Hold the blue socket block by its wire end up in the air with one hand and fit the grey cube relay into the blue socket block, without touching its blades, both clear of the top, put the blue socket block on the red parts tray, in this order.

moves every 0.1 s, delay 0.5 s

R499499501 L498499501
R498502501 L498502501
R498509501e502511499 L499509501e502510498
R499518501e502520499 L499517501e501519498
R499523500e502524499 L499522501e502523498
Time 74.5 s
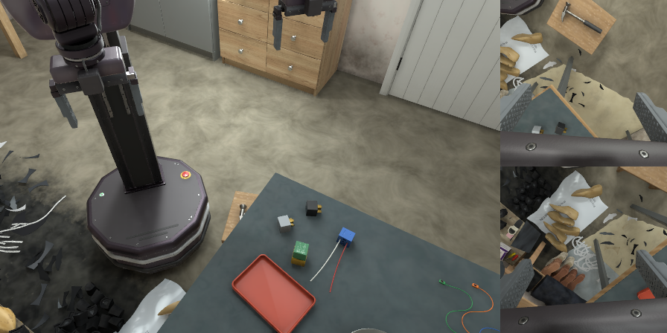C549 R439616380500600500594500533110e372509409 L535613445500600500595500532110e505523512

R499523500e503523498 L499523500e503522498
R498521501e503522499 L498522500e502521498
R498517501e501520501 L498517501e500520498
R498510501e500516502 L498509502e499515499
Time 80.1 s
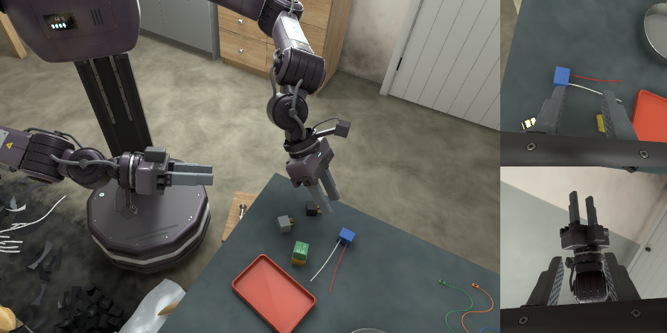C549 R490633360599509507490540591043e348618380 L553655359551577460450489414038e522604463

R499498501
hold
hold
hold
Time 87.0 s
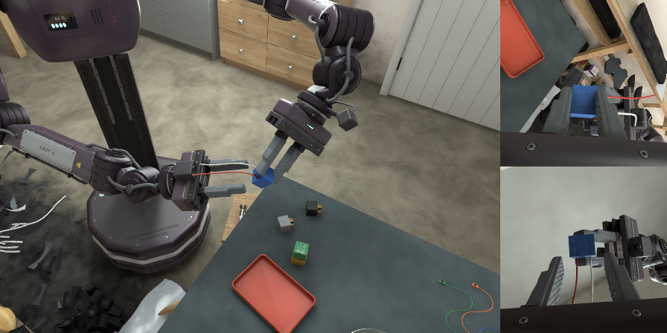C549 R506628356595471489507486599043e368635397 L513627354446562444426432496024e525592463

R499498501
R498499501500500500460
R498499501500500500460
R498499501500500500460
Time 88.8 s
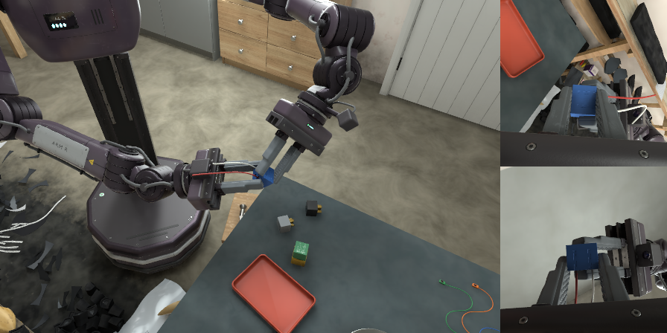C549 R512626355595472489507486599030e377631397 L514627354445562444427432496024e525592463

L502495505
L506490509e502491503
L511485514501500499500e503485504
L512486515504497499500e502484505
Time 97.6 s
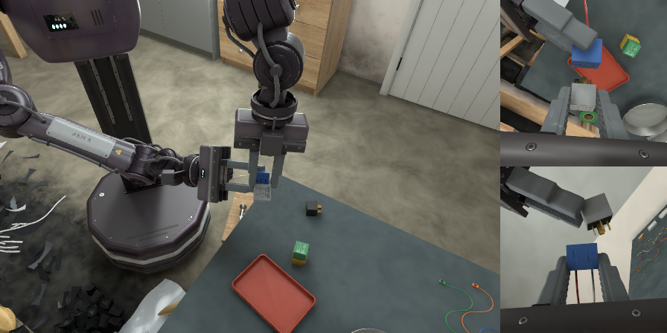C549 R512633358589472464495573431030e381623393 L512625348493597477600508500027e507557438

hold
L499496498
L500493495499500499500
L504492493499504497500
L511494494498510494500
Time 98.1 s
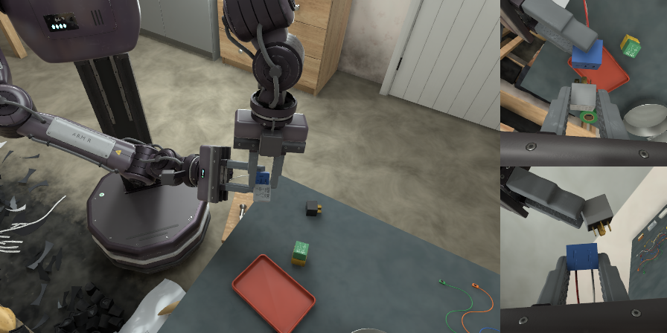C549 R512633358589472464495573431030e381623393 L512625348493597478600507500027e507557439

L520499498496518490500
L528505503495524487500
L530509507495527485500
L529512508495528483500
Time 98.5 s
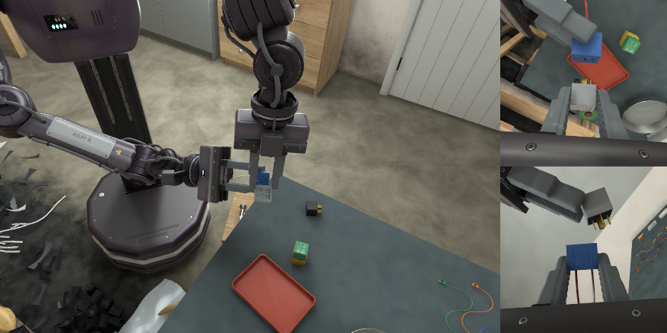C549 R512633358589472464495573431030e381623393 L513623346494597477600506498027e505556436

L526513508496529482500e515507514
L524513508498528482500e514512512
L523515508499528481500e513513511
L521516507500528481500e512513512
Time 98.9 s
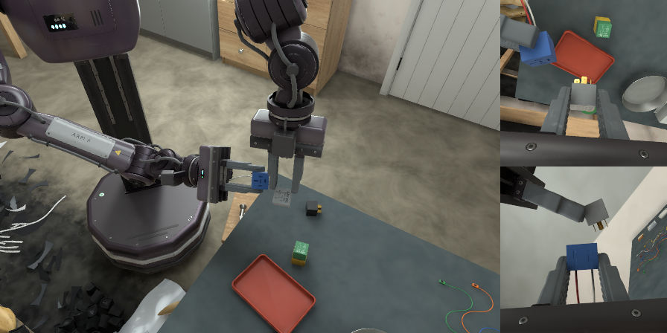C549 R512633358589472464495573431030e381623393 L523624346502596473595490470027e506555438

L519517508500527480500e511511512
L517518509501527480500e511513512
L515518509502526479500e511516512
L513520508503526479500e510518511
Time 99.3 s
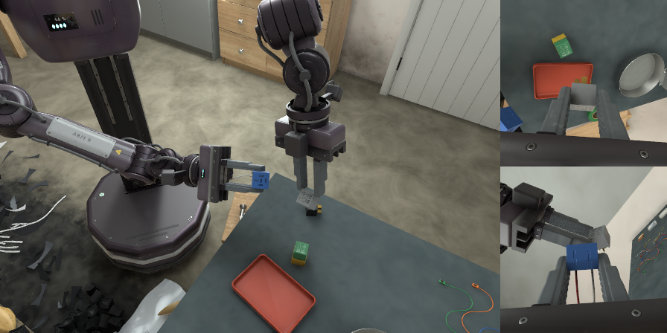C549 R512633358589472464495573431030e381623393 L535631349514593465567466434027e513558446

L511522508505525478500e508518509
L510522508505525478500e507516508
L508523509506524477500e506515508
L506524510507524477500e506518507
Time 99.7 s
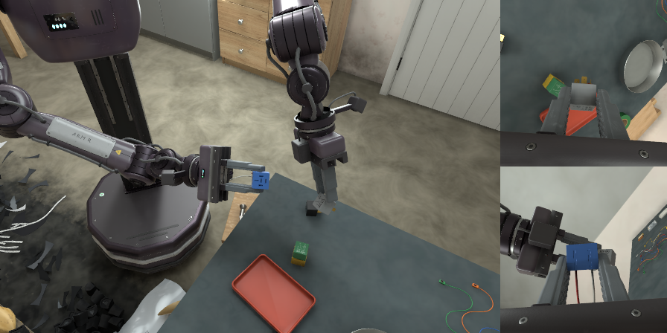C549 R512633358589472464495573431030e381623393 L544639352526588459522454414027e519563454

L503525509507523477500e505518506
L502526508508522477500e503517504
L500527507507518480500e502516499
R498498500 L500527506506513485500e500517499
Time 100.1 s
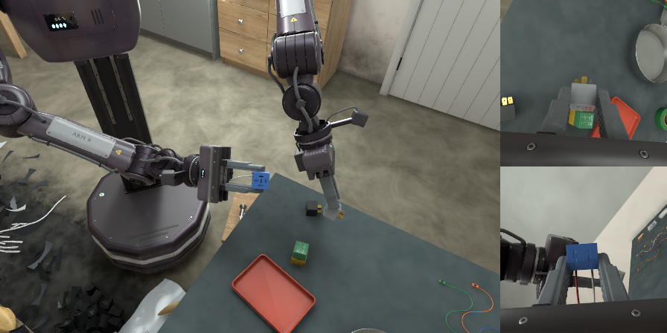C549 R512633358589472464495573431030e381623393 L550649356537581454473462412027e523570459

L499525504503508491500
L499524502501504496500
L498520501
L499515501
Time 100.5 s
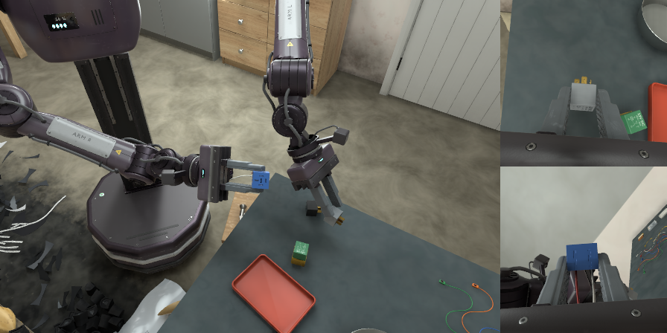C549 R512633358589472464495573431030e381623393 L551661359547572449436488424027e525577463

L498510501
L498505501500500500514
L499501501
hold
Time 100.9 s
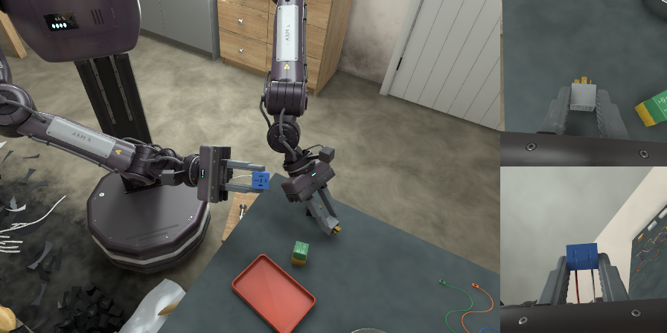C549 R512633358589472464495573431030e381623393 L552674360550569448428500431027e525583462

hold
hold
hold
L499499501
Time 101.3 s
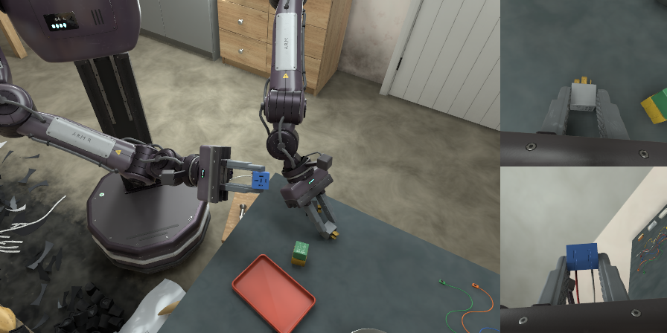C549 R512633358589472464495573431030e381623393 L551677360550569448428500431027e524585461

L499501500503500502500
L499504500506500505500
L500506499509499509500
L500508500512499511500
L500506500511499509500
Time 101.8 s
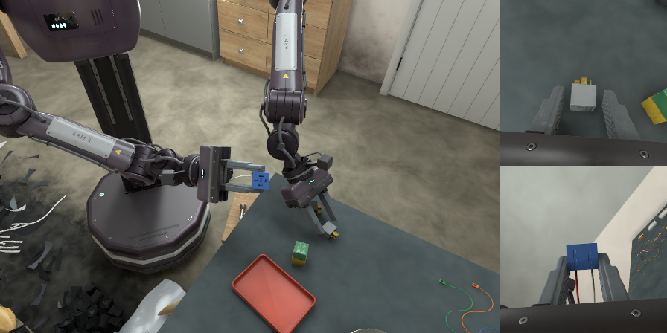C549 R512633358589472464495573431030e381623393 L552677360550569448428500431041e524585461

L499504500508500507500
L498501501504500504500
hold
hold
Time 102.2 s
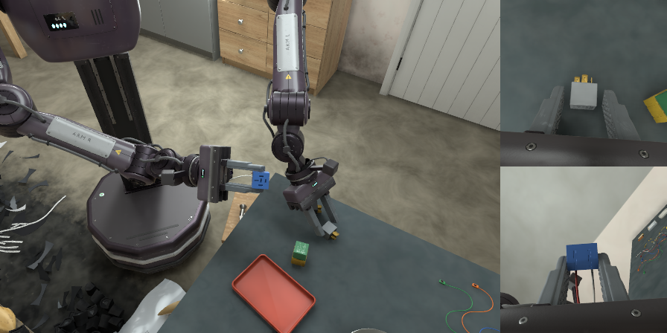C549 R512633358589472464495573431030e381623393 L552679360544577454428500431041e523585457

hold
hold
hold
hold
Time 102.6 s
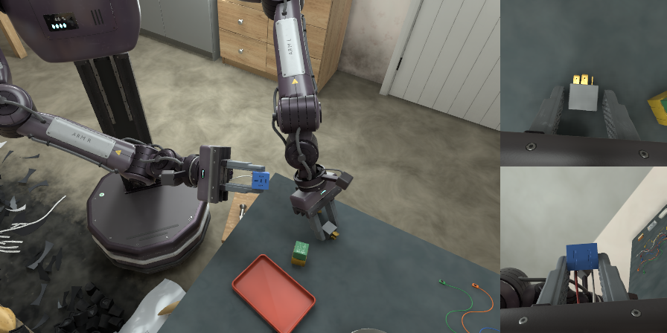C549 R512633358589472464495573431030e381623393 L552682360535586464428500430041e521585451

L499498500
hold
hold
hold
L499499501500500500460
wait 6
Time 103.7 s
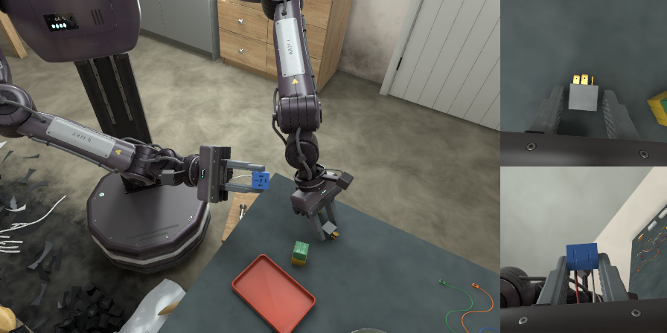C549 R512633358589472464495573431030e381623393 L552682359535586464428500430041e521585451

hold
L499495501
L499490501
L499481501
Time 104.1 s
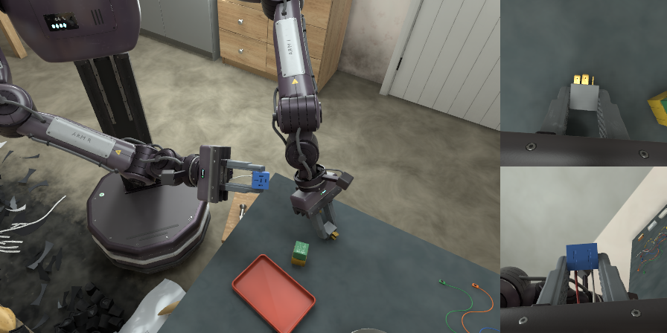C549 R512633358589472464495573431030e381623393 L552682359535586464428500430027e521585451

L498471501500499500500
L498465500499496502500
L498463497497491506500
L498463496495484510500e498490495
L497465494494477514500e495490491
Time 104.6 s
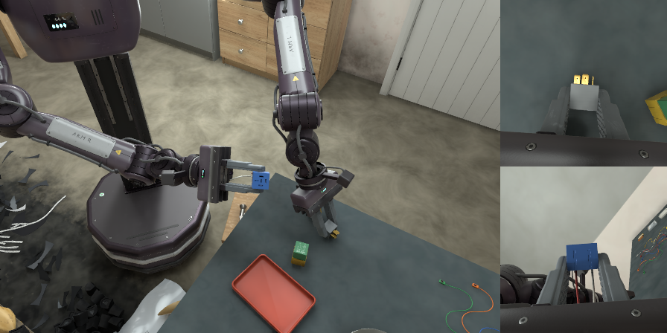C549 R512633358589472464495573431030e381623393 L552678359535586464428500430027e521584452

L494467492493473517500
L492468492493471518500
L490470493494470517500
L489471493495470517500
